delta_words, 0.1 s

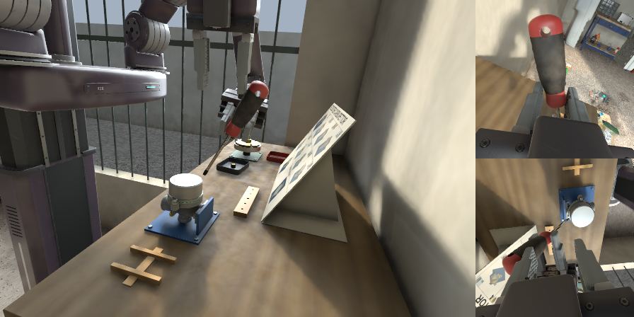R -24 13 408, 3 99 15, -98 0 19, 53. L 3 89 428, -16 26 -95, -98 -17 12, 32. Base. Camera 325, 3 32 95, 100 -9 0

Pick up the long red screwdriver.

R right 13 up 9 away 5 tipaway 1 cw 4 tipright 1 open 3 L left 7 down 20 away 7 tipnear 3 cw 8 tipright 7 close 30 B500500500
